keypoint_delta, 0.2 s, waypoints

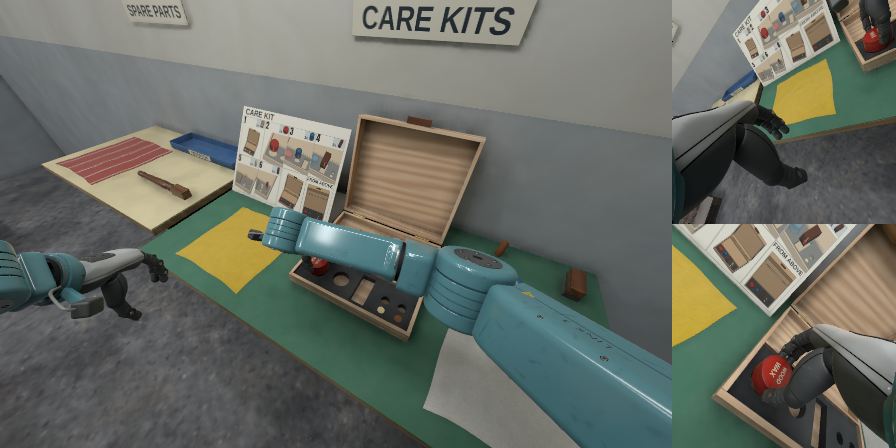R -44 480 390, 0 100 0, 49 0 87, 48, tips 16 14 124, 24 78 126, 6 76 125. L -350 402 244, 0 100 0, 0 0 -100, 61, tips 15 -9 124, 24 -85 125, 6 -85 125. Base. Head 0 43. Camera 1335, 0 68 74, 100 0 0

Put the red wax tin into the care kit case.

R500506500507500512492500486t502525495i498487498m500488497 L500500500500500495500499504t500500500i500500500m501500500 E500500
